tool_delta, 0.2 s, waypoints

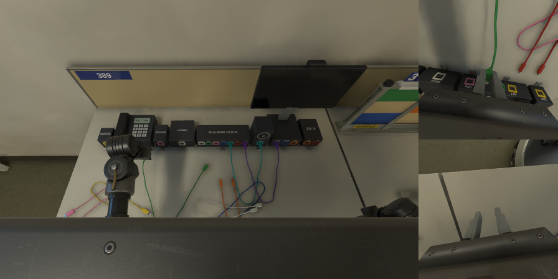R 530 755 80, 0 100 1, -99 0 -17, 30. L -277 746 346, 1 96 27, -100 1 3, 13. Base. Head 0 60. Camera 830, 0 87 50, 100 0 0

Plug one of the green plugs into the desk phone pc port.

R500501500500500500500 L485541514499500499487 B500500501 E500499
